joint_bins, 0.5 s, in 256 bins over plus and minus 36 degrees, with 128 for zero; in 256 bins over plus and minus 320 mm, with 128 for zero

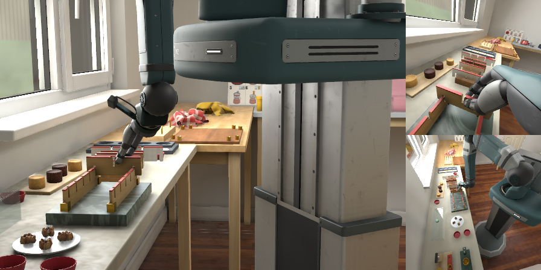R joints 88 65 119 -55 43, 114 -510 97, 42 -33 -84, -51 -86 8, 1, tips 15 39 124, 21 55 125, 4 54 125. Torso joints 836. Base. Camera 463 744 356, -41 -90 -16, -91 42 -1

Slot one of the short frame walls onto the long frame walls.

128 135 123 126 128 0 128 128 128 128 128 128 128 128 128 128 128 128 128
